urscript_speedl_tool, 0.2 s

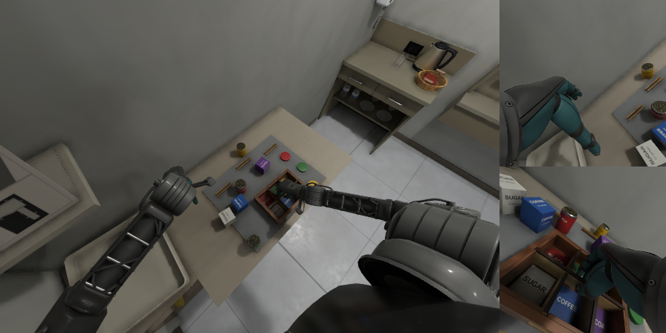R 167 866 308, -3 100 4, -69 -5 72, 13, tips 15 32 124, 24 60 125, 6 60 125, -10 43 56. L -210 570 228, 0 100 0, 55 0 -83, 96, tips 15 12 123, 21 -106 124, 4 -106 125, -13 -107 122. Base. Camera 927, 0 88 47, 100 0 0

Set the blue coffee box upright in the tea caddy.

speedl(in_tool([0.001, 0.002, -0.038, 0.00, 0.00, 0.00]), a=5) # right
rq_move(91) # right
set_thumb([0.000, -0.113, 0.000]) # right
set_index([-0.004, 0.097, 0.002]) # right
set_middle([0.000, 0.090, 0.000]) # right
set_ring([0.000, 0.000, 0.010]) # right
speedl(in_tool([0.000, 0.000, 0.000, 0.00, 0.00, 0.00]), a=5) # left
rq_move(0) # left
set_thumb([0.000, 0.000, 0.000]) # left
set_index([0.000, 0.000, 0.000]) # left
set_middle([0.000, 0.000, 0.000]) # left
set_ring([0.000, 0.000, 0.000]) # left
set_base([0.000, 0.000, 0.00])
